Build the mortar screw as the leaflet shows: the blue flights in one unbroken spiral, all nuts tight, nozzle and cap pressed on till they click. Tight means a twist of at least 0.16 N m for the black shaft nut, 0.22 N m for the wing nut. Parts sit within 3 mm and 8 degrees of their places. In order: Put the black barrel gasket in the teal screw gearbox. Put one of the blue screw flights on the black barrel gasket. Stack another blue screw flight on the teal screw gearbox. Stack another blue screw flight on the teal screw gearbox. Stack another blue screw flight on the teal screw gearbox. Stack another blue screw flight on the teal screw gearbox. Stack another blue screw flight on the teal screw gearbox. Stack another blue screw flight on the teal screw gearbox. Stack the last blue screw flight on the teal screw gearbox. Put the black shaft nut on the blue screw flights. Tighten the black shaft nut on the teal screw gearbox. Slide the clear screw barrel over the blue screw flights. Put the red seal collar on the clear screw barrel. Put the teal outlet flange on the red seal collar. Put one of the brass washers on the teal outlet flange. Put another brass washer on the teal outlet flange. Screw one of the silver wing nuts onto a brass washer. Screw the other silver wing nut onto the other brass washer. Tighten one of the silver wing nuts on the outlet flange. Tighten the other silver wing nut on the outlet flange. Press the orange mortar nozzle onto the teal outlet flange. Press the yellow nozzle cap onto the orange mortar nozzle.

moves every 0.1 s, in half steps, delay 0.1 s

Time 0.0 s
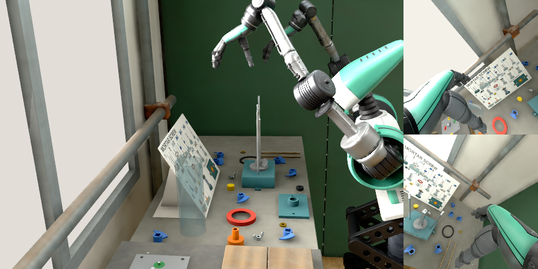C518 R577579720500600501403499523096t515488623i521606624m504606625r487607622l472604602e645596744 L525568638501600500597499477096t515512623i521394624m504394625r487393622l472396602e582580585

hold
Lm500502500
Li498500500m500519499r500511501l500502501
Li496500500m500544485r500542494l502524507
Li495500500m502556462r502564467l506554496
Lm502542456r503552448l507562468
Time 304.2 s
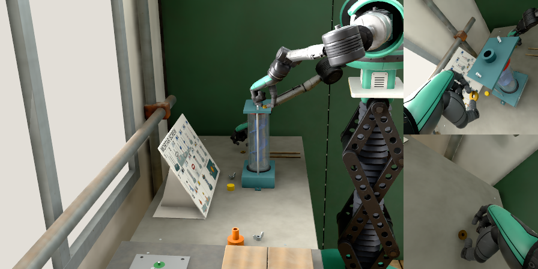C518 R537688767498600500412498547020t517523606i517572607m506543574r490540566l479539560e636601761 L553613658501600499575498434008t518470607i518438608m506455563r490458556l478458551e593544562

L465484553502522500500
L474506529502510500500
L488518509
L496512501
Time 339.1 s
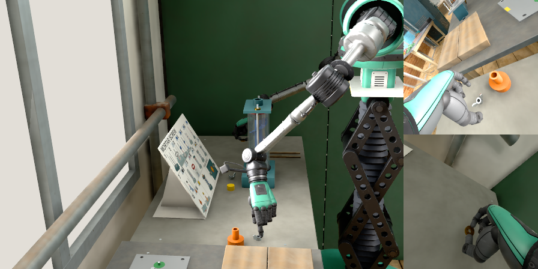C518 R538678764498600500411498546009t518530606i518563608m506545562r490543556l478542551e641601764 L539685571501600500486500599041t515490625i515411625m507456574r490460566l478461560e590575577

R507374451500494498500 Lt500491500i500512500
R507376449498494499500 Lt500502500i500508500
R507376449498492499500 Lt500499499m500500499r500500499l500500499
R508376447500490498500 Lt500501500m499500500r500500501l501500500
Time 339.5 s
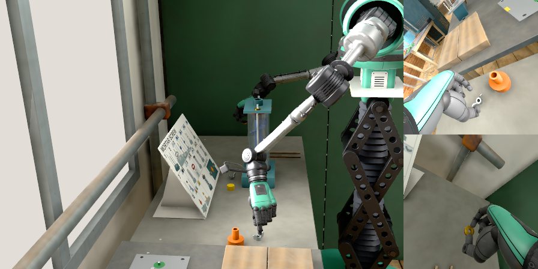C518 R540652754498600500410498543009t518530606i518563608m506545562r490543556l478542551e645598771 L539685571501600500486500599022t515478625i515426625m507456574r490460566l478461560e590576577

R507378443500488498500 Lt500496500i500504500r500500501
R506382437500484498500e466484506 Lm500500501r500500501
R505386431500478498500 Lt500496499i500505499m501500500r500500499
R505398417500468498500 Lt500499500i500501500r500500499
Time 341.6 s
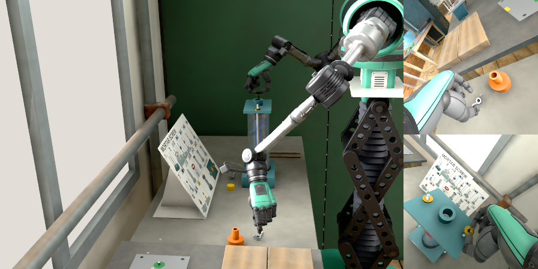C518 R551610706500599487401499488009t518530606i518563608m506545562r490543556l478542551e635596768 L539685571501600500486500599017t515476624i515430625m506457574r490460566l479461560e590576577

R500508502
R500510500
R500510498e503498505
R500510500
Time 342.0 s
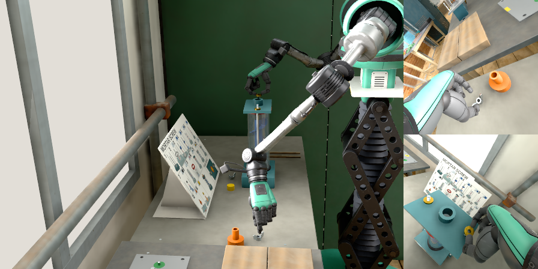C518 R551612706501598480401499488009t517530607i518562608m506545562r490543556l478542551e638597769 L539685571501600500486500599017t515476624i515430625m506457574r490460566l479461560e590576577

R500508500
R500510500
R500508500
R500508500
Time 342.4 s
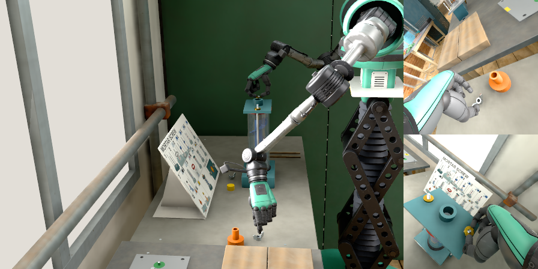C518 R551614706501598480401499488009t517530607i518562607m506545562r490543556l478542551e638597769 L539685571501600500486501599017t515476624i515430625m506457574r490460566l479461560e590576577

R500510500
R500510500
R500508502
R500506500
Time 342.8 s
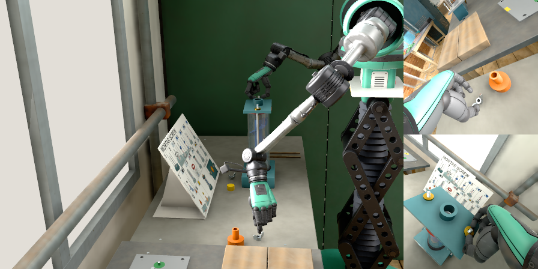C518 R551616706501598480401498488009t517530607i518562607m506545562r490543556l478542551e639597769 L539685571501600500486501599017t515476624i515430625m506457574r490460566l479461560e590576577

R500502500
R500500500
hold
hold
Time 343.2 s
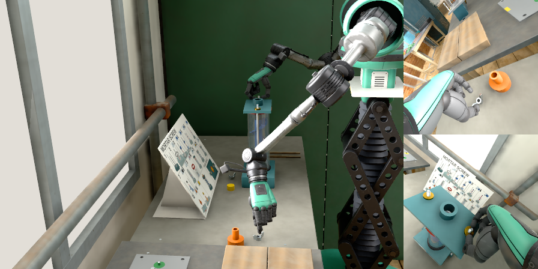C518 R551617706501598480401499488009t517530607i518562608m506545562r490543556l478542551e639597769 L539685571501600500486500599017t515476624i515430625m506457574r490460566l479461560e590576577

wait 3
Rt500504498
Rt500502499i500498499 L502500500
R500502500t500499500i500501500
R500500500 L502502500
Rt500498500i500502500
R500496500t500497500i500503500 L500500500
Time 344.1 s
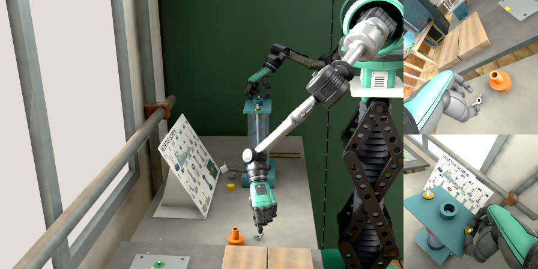C518 R551617706501598480401499488010t517529607i518563607m506545562r490543556l478542551e639597769 L540685571501600500486501599017t515476624i515430625m506457574r490460566l479461560e590576577

R500492500t500494501i499507500m500499505r500499502l500500502
R502478500t500495500m500499506r500498506l501498505
R502462501i499504500m500500506r500498505l500499503
R508446515500492500500m500500506r500497505l501498505
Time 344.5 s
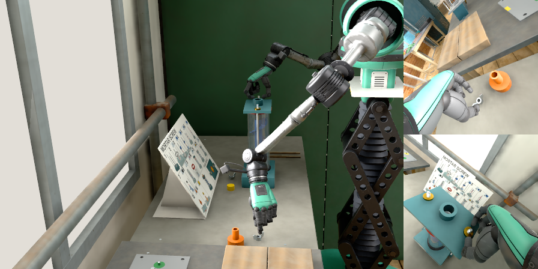C518 R551615706501598480401498488018t517524607i518569608m506544566r490542558l478541553e639597769 L540686571501600500486501599017t515476624i515430625m506457574r490460566l479461560e590576577

R505448530502480501500m500500505r500498503l500499504
R478496546504460501500m500499505r500499503
R445552556507440503500r500500502
R426584560507430503500l501500501
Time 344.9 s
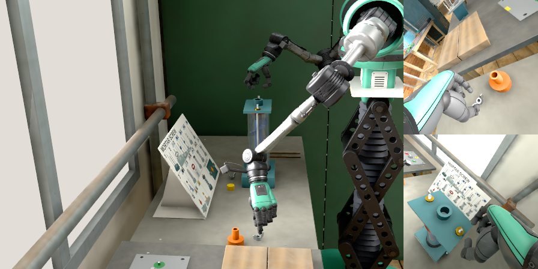C518 R551608711503598482404498474020t517523607i517570608m506544573r490539563l478539558e637593774 L540685571501600500486500599017t515476624i515430625m506457574r490460566l479461560e590576577

R423588557507430504500r500501502
R429580549505438505500
R442568540503448505500
R458552530501460506500
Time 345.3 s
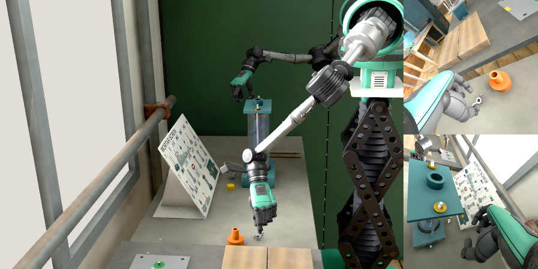C518 R536624723508599491426499432019t517523607i517570608m506544574r490540565l479539559e628589772 L539685571501600500486501599017t515476624i515430625m506457574r490460566l479461560e590576577

R470538523501470506500
R485520514501484504500
hold
R500500500
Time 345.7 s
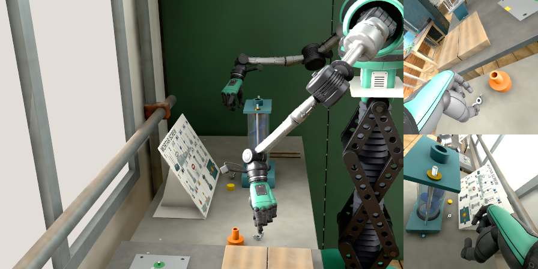C518 R529633728507600494443498418019t517523607i517570608m506544574r490540566l479539559e620586768 L539685571501600500486501599017t515476624i515430625m506457574r490460566l479461560e590576577

R500500500502500500500
hold
hold
L502506500500494500500
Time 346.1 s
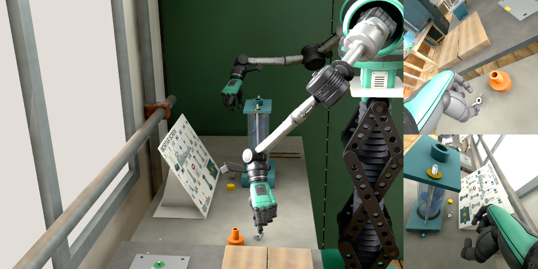C518 R529633728507600494444499417019t517523607i517570608m506544574r490540566l479539559e620586767 L540685571501600500486501599017t515476624i515430625m506457574r490460566l479461560e590576577

L502516500500490500500
L502530500500492500500
L500538502
L500532502
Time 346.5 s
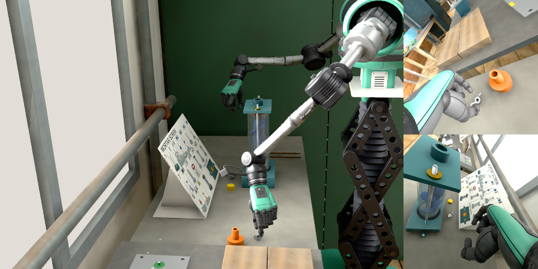C518 R529633728507600494444499417019t517523607i517570608m506544574r490540566l479539559e620586767 L540689571501600500481500598017t515476624i515430625m506457574r490460566l479461560e589578580

L500520500
L500508500
hold
hold
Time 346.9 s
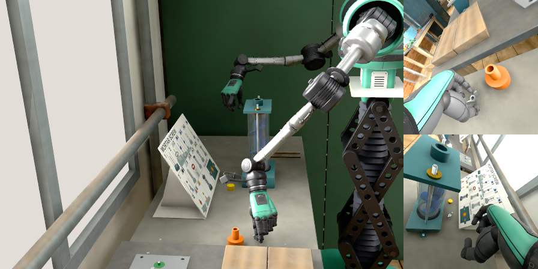C518 R529633728507600494444499417019t517523607i517570608m506544574r490540566l479539559e620586767 L540694571501600500481500598017t515476624i515430625m506457574r490460566l479461560e589582584

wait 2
L500500500
L500502500
Lt500498500i500502500
Lt500496500i500504500
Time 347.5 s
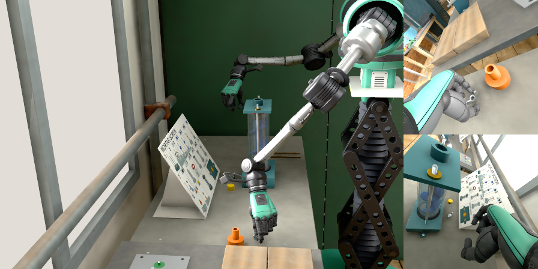C518 R529633728507600494444499417019t517523607i517570608m506544574r490540566l479539559e620586767 L540694571501600499481501598017t515476624i515431625m506457574r490460566l479461560e589582584

hold
Lt500496500i500505500
L500500500500500500500t500497500i500505500
Lt500497500i500505500
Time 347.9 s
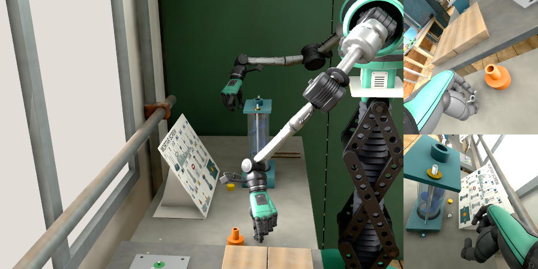C518 R529633728507600494444499417019t517523607i517570608m506544574r490540566l479539559e620586767 L540694571501600499481501598011t515471624i515433626m506457574r490460566l479461560e589582584

Lt500497500i501506500
Lt500497500i501506500
Lt500497501i501506500
Lt500497501i501507500
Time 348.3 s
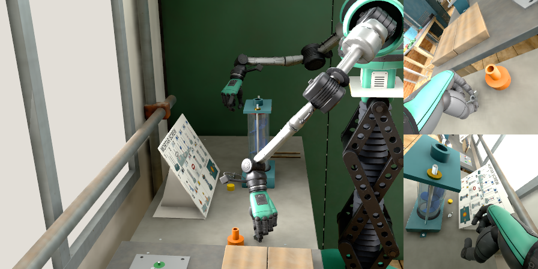C518 R529633728507600494444499417019t517523607i517570608m506544574r490540566l479539559e620586767 L540694571501600499481501598005t515468624i516439626m506457574r490460566l479461560e589582584

Lt500501500i500503499
Lt500494498i501508497m500500499r500500499l500500499
Lt501487495i502514494m500500497r500500497l501500497
Lt502481493i503517493
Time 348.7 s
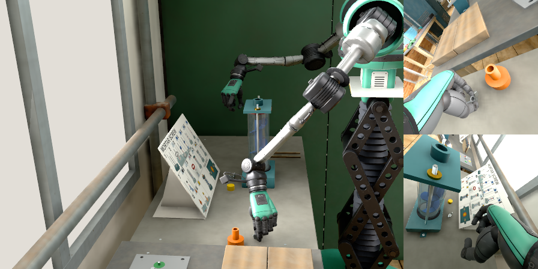C518 R529633728507600494444499417019t517523607i517570608m506544574r490540566l479539559e620586767 L540694571501600499481501598004t515468625i516442625m506456574r490460566l478461559e589582584

L502498500i503516494m500500497r500500497
Lm500500497r500500497l501500498
Lt502483495m500500497l500500498
Lm500500497r500500497l500500498
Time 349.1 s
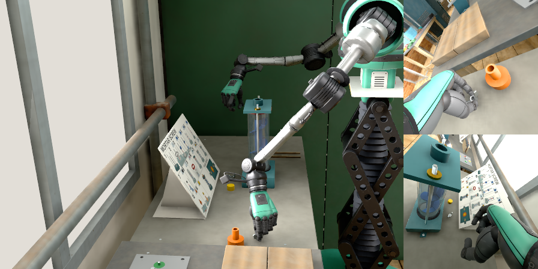C518 R529633728507600494444499417019t517523607i517570608m506544574r490540566l479539559e620586767 L540694571501600499481501598002t515466624i517442626m506456569r490460562l479461555e589582584

Lm500500497r500500497l500500498
hold
Rt500498504i499504506 Lm500500497r500499497l500499498
Rt500490513i497515515
Rt502477517i498527516 Lm500500497l500499498
